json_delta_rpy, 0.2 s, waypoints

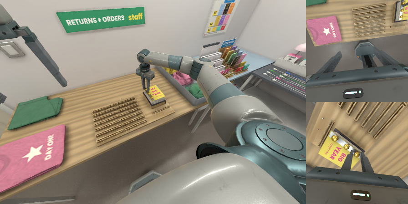R 703 -277 919, 0 0 -100, 88 48 0, 30. L 461 155 1279, 0 0 -100, 0 -100 0, 128. Base. Camera 126 -37 1463, 59 -31 -75, -46 -89 0

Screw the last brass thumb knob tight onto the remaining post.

{"right": {"position": {"x": -0.2, "y": -0.7, "z": -0.2}, "rotation": {"roll": 0.0, "pitch": 0.0, "yaw": 36.5}}, "left": {"position": {"x": -0.1, "y": 0.1, "z": 0.0}}}
